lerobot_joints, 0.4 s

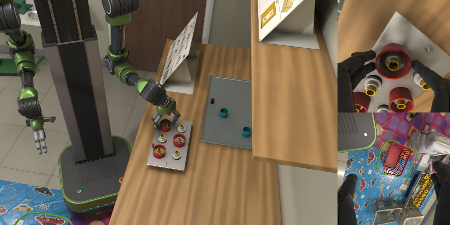R joints 0 -46 126 0 -101 0, 173 -220 785, 34 0 -94, 94 0 34, 126, tips 0 -75 146, 12 74 147, -12 74 147. L joints 14 -20 128 -39 -97 -110, 306 351 881, 0 0 -100, -5 100 0, 61, tips 0 40 144, 12 -39 146, -12 -38 146. Torso joints 658. Base. Camera 1272 18 2012, -66 23 -72, 31 95 3
{"right_j1.pos": 0.0, "right_j2.pos": -45.8, "right_j3.pos": 126.1, "right_j4.pos": 0.0, "right_j5.pos": -100.6, "right_j6.pos": 0.0, "right_grip.pos": 100, "right_thumb_x.pos": 0.0, "right_thumb_y.pos": -74.9, "right_thumb_z.pos": 145.6, "right_index_x.pos": 11.5, "right_index_y.pos": 73.7, "right_index_z.pos": 146.7, "right_middle_x.pos": -11.5, "right_middle_y.pos": 73.7, "right_middle_z.pos": 146.7, "left_j1.pos": 13.9, "left_j2.pos": -20.3, "left_j3.pos": 127.8, "left_j4.pos": -39.5, "left_j5.pos": -96.7, "left_j6.pos": -109.8, "left_grip.pos": 48, "left_thumb_x.pos": 0.0, "left_thumb_y.pos": 39.6, "left_thumb_z.pos": 144.1, "left_index_x.pos": 11.5, "left_index_y.pos": -38.8, "left_index_z.pos": 145.9, "left_middle_x.pos": -11.5, "left_middle_y.pos": -38.1, "left_middle_z.pos": 145.8, "t1.pos": 657.9, "forward.pos": 0.0, "left.pos": 0.0, "turn_left.pos": 0.0}

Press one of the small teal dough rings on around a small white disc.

{"right_j1.pos": 0.0, "right_j2.pos": -45.7, "right_j3.pos": 126.0, "right_j4.pos": 0.0, "right_j5.pos": -100.5, "right_j6.pos": 0.0, "right_grip.pos": 100, "right_thumb_x.pos": 0.0, "right_thumb_y.pos": -74.8, "right_thumb_z.pos": 145.6, "right_index_x.pos": 11.5, "right_index_y.pos": 73.6, "right_index_z.pos": 146.8, "right_middle_x.pos": -11.5, "right_middle_y.pos": 73.6, "right_middle_z.pos": 146.8, "left_j1.pos": 14.0, "left_j2.pos": -19.9, "left_j3.pos": 128.5, "left_j4.pos": -39.6, "left_j5.pos": -97.5, "left_j6.pos": -110.5, "left_grip.pos": 52, "left_thumb_x.pos": 0.0, "left_thumb_y.pos": 42.1, "left_thumb_z.pos": 144.6, "left_index_x.pos": 11.5, "left_index_y.pos": -40.5, "left_index_z.pos": 146.9, "left_middle_x.pos": -11.5, "left_middle_y.pos": -40.9, "left_middle_z.pos": 146.2, "t1.pos": 658.2, "forward.pos": 0.1, "left.pos": 0.2, "turn_left.pos": 0.0}
